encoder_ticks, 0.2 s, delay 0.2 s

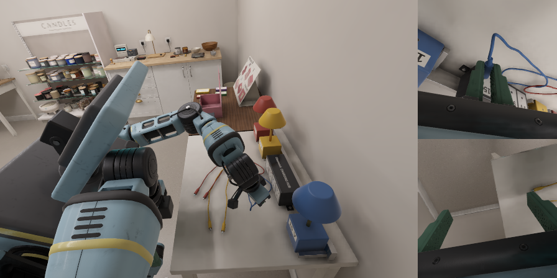R joints 153 37 -80 123 -54 99 -89, 342 -128 1053, 0 0 -100, 0 100 0, 110. L joints 136 12 -103 81 -97 86 -83, 620 66 894, 32 19 -93, -49 87 1, 11. Torso joints 316. Base. Camera 493 -378 1484, -4 82 -57, 100 -1 -9
3786,2469,1141,3444,1429,3180,1035,110,3598,2188,882,2966,942,3024,1105,11,316,0,0,2048

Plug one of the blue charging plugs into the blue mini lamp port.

3786,2469,1141,3444,1429,3179,1035,110,3566,2059,902,2797,934,2970,917,0,316,0,0,2048
